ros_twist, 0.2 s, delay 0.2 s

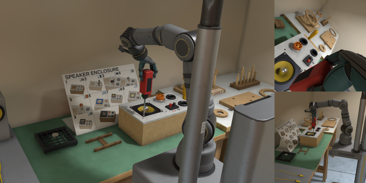R 438 -59 312, -1 1 -100, 0 -100 -1, 36, tips 11 12 104, 19 61 105, 5 61 105. Base. Camera -491 657 729, 75 -54 -38, -57 -82 5

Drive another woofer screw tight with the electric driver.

twist: {linear: {x: 0.000, y: 0.000, z: 0.000}, angular: {x: 0.00, y: 0.00, z: 0.00}}
gripper: {position: 0.021}
thumb: {thumb_x: 0.000, thumb_y: 0.000, thumb_z: 0.000}
index: {index_x: 0.000, index_y: 0.000, index_z: 0.000}
middle: {middle_x: 0.000, middle_y: 0.000, middle_z: 0.000}
cmd_vel: {linear: {x: 0.000, y: 0.000}, angular: {z: 0.00}}
